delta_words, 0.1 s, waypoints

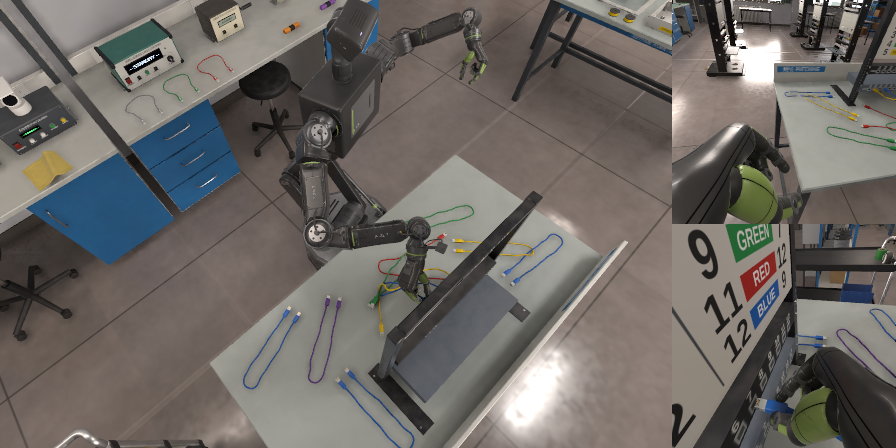R 205 1122 368, 46 77 -44, -74 6 -67, 2, tips 13 34 125, 16 58 126, 7 45 63, -10 43 56, -22 42 51. L 457 1035 1234, -43 77 -48, -75 -1 66, 14, tips 15 -27 125, 15 -67 126, 6 -44 74, -10 -40 66, -22 -39 59. Base. Camera 1322, -5 87 49, 100 6 0

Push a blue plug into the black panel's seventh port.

R right 2 away 2 tipaway 0 close 2t502514496i502487495m500500501r500500500l501499501 L left 1 up 1 tipaway 0t500500500i500500500m500500499r500500500l500500500 B500501500
